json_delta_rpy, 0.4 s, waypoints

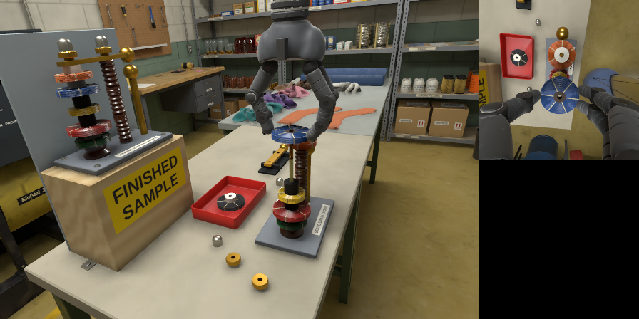R 521 -492 1134, 0 -1 -100, -93 36 0, 65, tips 0 -45 176, 15 43 178, -15 43 178. Base. Camera 560 30 1306, 11 -91 -41, -99 -8 -8

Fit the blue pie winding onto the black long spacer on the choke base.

{"arm": {"position": {"x": 0.9, "y": -0.9, "z": -15.8}, "grip": 0.33, "thumb": {"thumb_x": 0.0, "thumb_y": 10.1, "thumb_z": -1.7}, "index": {"index_x": 0.0, "index_y": -8.6, "index_z": -1.0}, "middle": {"middle_x": 0.0, "middle_y": -7.4, "middle_z": -0.8}}}
